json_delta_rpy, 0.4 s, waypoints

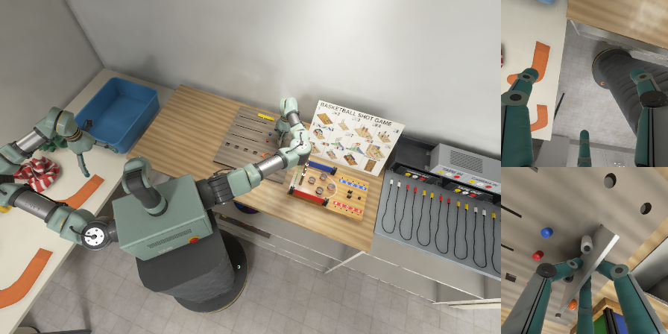R 363 -665 63, 0 0 -100, -68 -73 0, 2, tips 0 -11 146, 7 5 145, -5 5 146. L 399 212 329, 0 0 -100, 0 -100 0, 142, tips 0 82 147, 71 -41 147, -71 -41 147. Base. Camera -377 -165 1277, 45 -18 -87, -38 -92 0

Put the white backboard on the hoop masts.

{"right": {"position": {"x": -0.4, "y": 0.0, "z": 18.7}, "grip": 0.00, "thumb": {"thumb_x": 0.0, "thumb_y": 13.8, "thumb_z": -7.4}, "index": {"index_x": -10.1, "index_y": -9.0, "index_z": -8.1}, "middle": {"middle_x": 12.0, "middle_y": -11.0, "middle_z": -10.0}}, "left": {"position": {"x": -0.2, "y": 0.1, "z": 0.1}}}
